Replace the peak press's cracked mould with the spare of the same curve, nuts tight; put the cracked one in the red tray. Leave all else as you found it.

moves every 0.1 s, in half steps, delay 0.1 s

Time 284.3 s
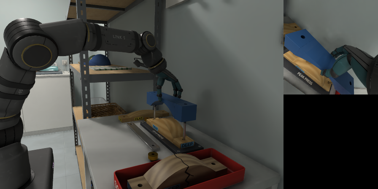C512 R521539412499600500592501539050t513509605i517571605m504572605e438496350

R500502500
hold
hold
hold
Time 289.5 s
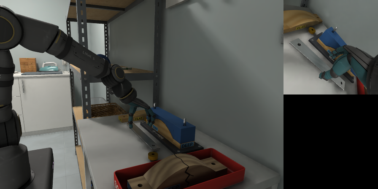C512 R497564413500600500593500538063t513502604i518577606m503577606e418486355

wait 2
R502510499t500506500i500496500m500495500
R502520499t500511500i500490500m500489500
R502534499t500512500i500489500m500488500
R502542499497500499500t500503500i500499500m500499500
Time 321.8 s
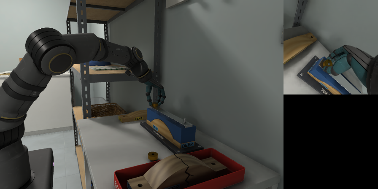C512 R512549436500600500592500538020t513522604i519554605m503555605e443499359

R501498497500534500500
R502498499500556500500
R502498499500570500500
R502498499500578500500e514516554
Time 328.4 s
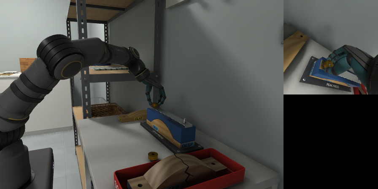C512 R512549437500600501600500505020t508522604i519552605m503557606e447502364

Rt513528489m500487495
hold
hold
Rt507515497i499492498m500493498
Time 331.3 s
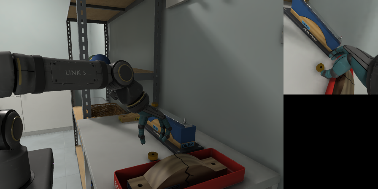C512 R505560371500600500592500538049t512509604i518570605m503570605e419512311

R502512499
hold
hold
hold
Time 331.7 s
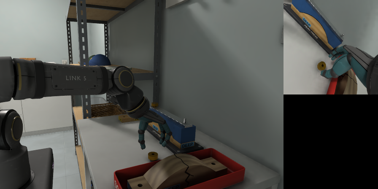C512 R505563371500600500592500538049t512509604i518570605m503570605e420513311

hold
hold
R501500502
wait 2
R501510502
R500520504
R500534504
R502540503
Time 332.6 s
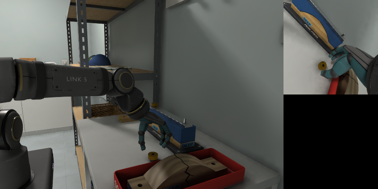C512 R505565371500600500592500538049t512509604i518570605m503570605e420513311

R501536502
R501528502
hold
hold
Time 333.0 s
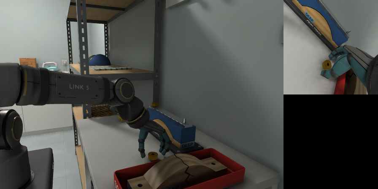C512 R505571371500600500592500538049t512509604i518570605m503570605e421513311

hold
hold
Rt500503500i500497500m500497500
Rt500509500i500491500m500492500
Rt500512500i500488500m500488500
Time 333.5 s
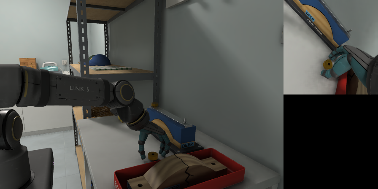C512 R505571371500600500592500538046t513510604i518568605m503569605e421513311

Rt500512500i500488500m500488500
Rt500510500i500490500m500489500
Rt500503500i500495500m500495500
Ri500499499m500499499
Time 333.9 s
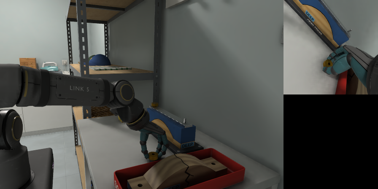C512 R505571371500600500592500538023t513520605i518556606m503556606e421513311

Rt501508497i499496498m500498498
Rt501515496i499492498m500496498
Rt501516495i499491497
Ri500490497m501494498
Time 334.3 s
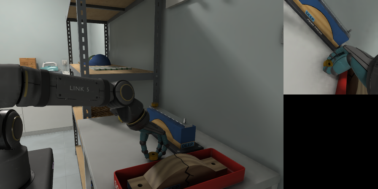C512 R505571371500600500592500538022t513522604i518555605m503556605e421513311

R500490500t501515496m501493498
R503476501
R511454507e506498503
R524434514e520496511
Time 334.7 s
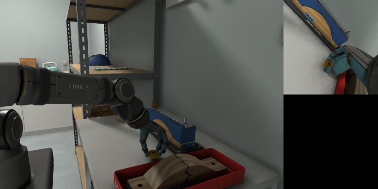C512 R505569371500600500592500538021t513522604i518555605m504556605e421513311

R543418526e539490524
R557408536e554486538
R569408544e565484550
R573410548e570486559
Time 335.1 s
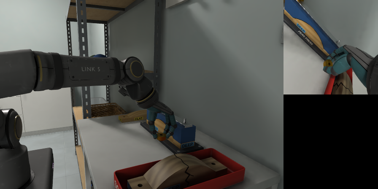C512 R513556376500600500592500538021t513522604i518555605m504556605e426511315

R579422550e573492564
R579434550
R571456545
R560474537
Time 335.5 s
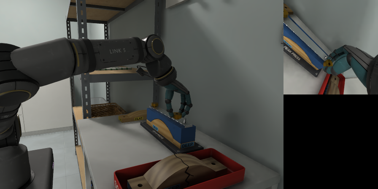C512 R526543384499600500592501538021t513522604i518555605m504556605e438510325

R541492523
R523504512
R509512504
R503514501
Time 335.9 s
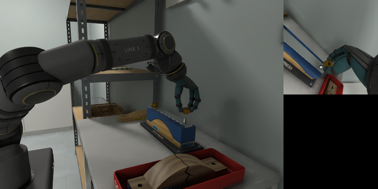C512 R532542388500600500592500538021t513522604i518555605m504556605e445511333

R500512500
R500508500
hold
hold
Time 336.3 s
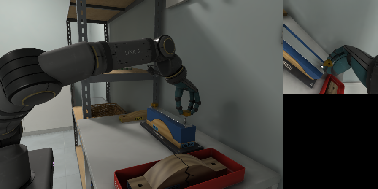C512 R532544388500600500592500538021t513522604i518555605m504556605e445511332

R500500500
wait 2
R498500501
R498504501
R496506500
R496510500
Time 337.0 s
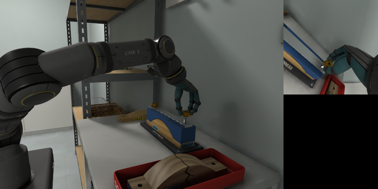C512 R532544388500600500592500538021t513522604i518555605m504556605e445511332

R497514499
R498518501
R500518500
R500514500
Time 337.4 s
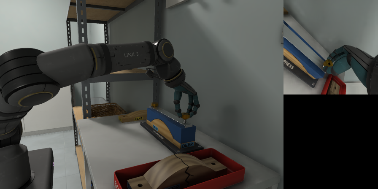C512 R532547388500600500592500538021t513522604i518555605m504556605e445512331

R500508500
hold
hold
hold
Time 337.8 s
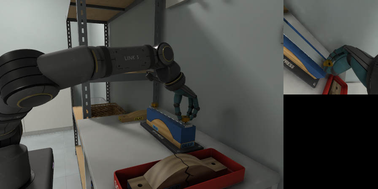C512 R532548388500600500592500538022t513521604i518555605m503557606e445512331

Rt501508498i499495499m500496499
Rt501500500i500499500m500499500
Rt500499500i500501500m500501500
Rt500499500i500502500m500502500
Rt500498500i500502500m500502500
Rt500497500i500503500m500503500
R500500500t500492500i500508500m500509500
Rt500490500i500511500m500511499
R500500500499500498500
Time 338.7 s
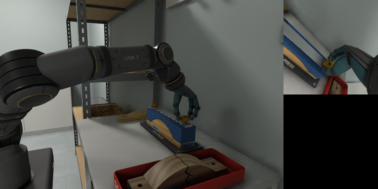C512 R531548388500600500592500538035t513515604i518562605m503564606e445512331

Ri499505500m500504500
Rm500501500
hold
R490500510
R471500530501500502500
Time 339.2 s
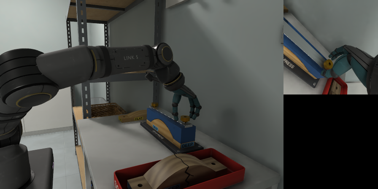C512 R531548388501600500592499538048t513509604i518569605m503570605e445512331

R463498528
R471498502
R493500467e486506476
R510500441e490516471
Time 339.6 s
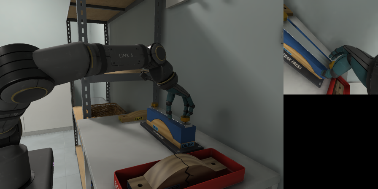C512 R527548392500600500592500538048t513509604i518569605m503570605e442509330

R515500434e492518470
R509502431m499495500e486514471
R490500446m499495500e477506472
R471500468i499492500m500498500
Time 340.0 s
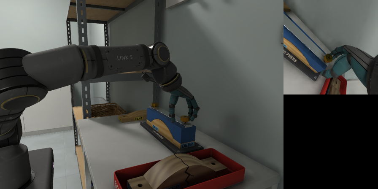C512 R528548382500600500592500538052t513509604i519576605m504571605e441512326

R457500501i500492500
R453500531i500495500m500501500
R460500555
R474502572
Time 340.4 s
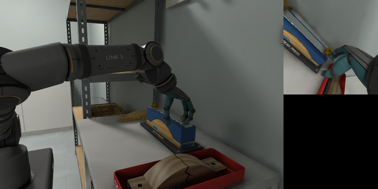C512 R522548381500600500593500538046t512509604i517565605m503569605e435509323

R496502569i501502500m501501500
R517504559i501503500m501506501
R535504529i500503500m502508501
R541502495m501506501
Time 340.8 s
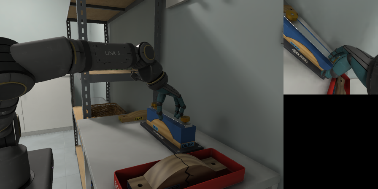C512 R521548391500600500593500538046t512509604i518568605m503568605e439508328

R540500466m500501500
R536500445i500501500e509524483
R526500432m498497499e500522475
R512500431m498493499
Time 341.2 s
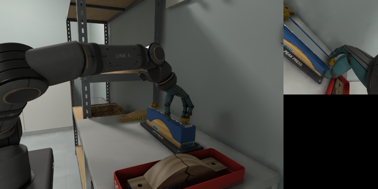C512 R527548387500600500592500539052t513509604i518571605m505576606e441511327

R492500445m499493499
R471500468i499491500m500498500
R457500501i499491500
R453500531m500501500
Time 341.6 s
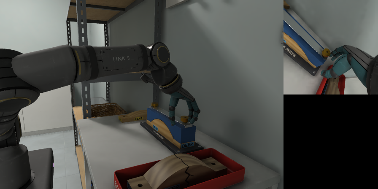C512 R527549379500600500592500538048t512509604i518571605m503568605e438512323

R460500555
R473500570m500501500
R496502569i502502501m501502501
R516504557i501503501e535502533
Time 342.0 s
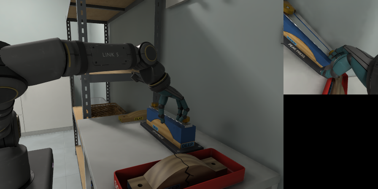C512 R520548384500600500593500537044t512509604i517566605m502564604e435508324

R535504529i501503500m502507502
R541502495m501506501
R539500467m500501500
R536500445
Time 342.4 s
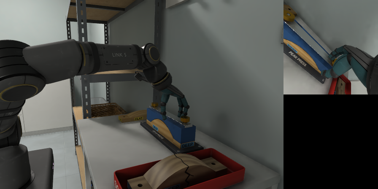C512 R524549391500600500592500538048t513509604i518569605m505571606e441509329

R528500431m498498499
R513500430m498493499
R492500445i498495500m498493499
R471500468i498491500m499498500
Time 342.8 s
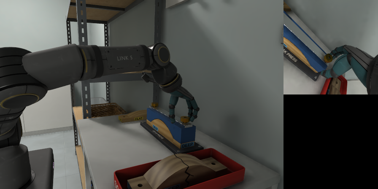C512 R528549382500600500592500539052t513509604i519577605m504571605e441511326

R456500500i499491500
R451500530m501501500e475484493
R460500555e491482508
R474500572e508484523
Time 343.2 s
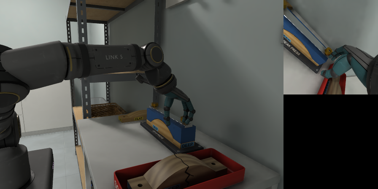C512 R523549380500600500593500538046t512509604i516566605m503569605e435510323

R497500571i501502501
R516504557i501503500m501507501
R546504524m501508502
R572500489i500502500m500504501
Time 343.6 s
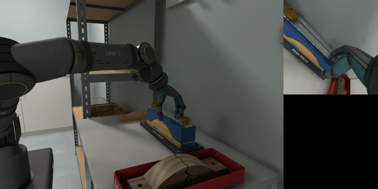C512 R521549391500600500593500538047t513509604i518568605m504569605e439508328

R574500472m500500501
R552502475m499498500
hold
hold
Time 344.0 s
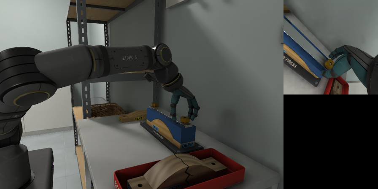C512 R531549388500600500592500538048t513509604i518569605m504570606e444511331

hold
hold
R479498523
R460498539
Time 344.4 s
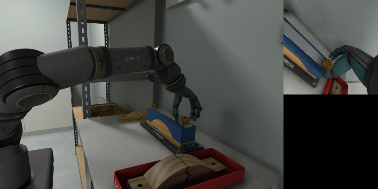C512 R532549388500600500592500538048t513509604i518569605m503570606e445512331

R462498522
R478500485
R501500453
R515500437e492518470
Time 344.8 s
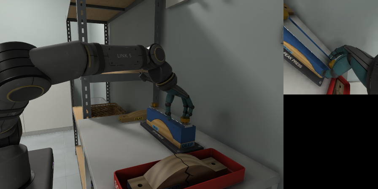C512 R527549389500600500592500538050t513509604i518569605m504573606e441509329

R513500430m500496499
R501500437m500494499
R480500456i498493500
R463500484i499491500
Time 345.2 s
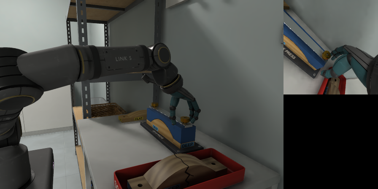C512 R528549380500600500592500538051t513509604i518575605m504569605e440511325

R454500517i500493500m500501500
R455500542m500501500
R468500564
R484502573i502501500
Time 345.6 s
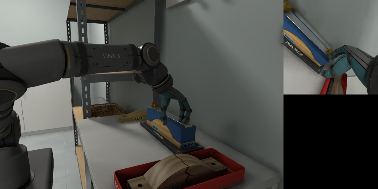C512 R520549383500600500593500537045t512509604i517566605m502566604e435508324

R505502566i501503500e530498533
R527504544i500504500m501507502
R543504510m501507501
R545500482m500502500
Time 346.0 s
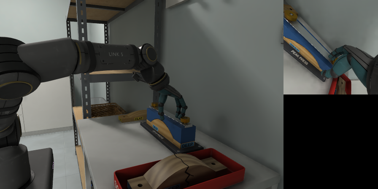C512 R522549391500600500593500538048t513509604i518569605m503570605e438507328

R539500459m500499500
R528500445
R517500437
R509500440m498494499
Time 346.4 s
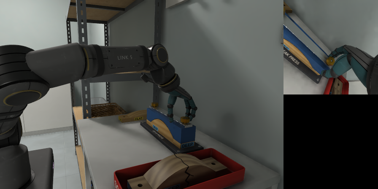C512 R528549386500600500592500539051t513509604i518573605m504573606e441510328

R520500463i499494500
R533500493i499492500m500499500
R528500537i500496500m500501500
R507500565i500499500
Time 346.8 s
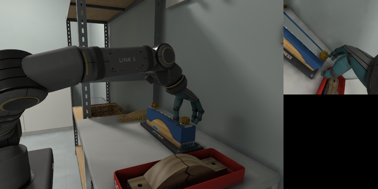C512 R532549381500600500592500538047t512509604i518569605m503569605e442512327

R475498574i500501500m500501500
R456498560e489480509
R463500523
R482500485
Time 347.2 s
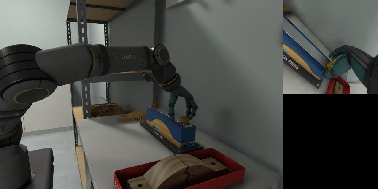C512 R528549392500600500592500538048t513509604i518569605m503570605e444510331

R503500457
R511500443
R511500439m500497500
R508500440
